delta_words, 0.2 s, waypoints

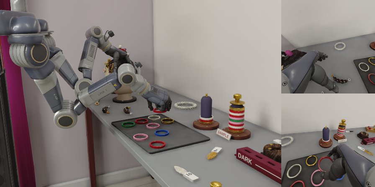R 75 351 1238, 9 84 53, 98 0 -17, 37, tips 16 9 125, 15 79 126, 6 43 69, -10 40 61, -21 40 56. L -93 228 1547, 22 94 -26, -75 0 -66, 96, tips 15 12 123, 21 -106 124, 4 -106 125, -13 -107 122, -28 -104 102. Base. Camera 1209, -1 22 97, 100 3 0

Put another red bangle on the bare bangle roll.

R right 47 up 27 away 7 cw 1 close 15t500505500i500496500m500500501r499501499l500501499 L right 0 B500500500
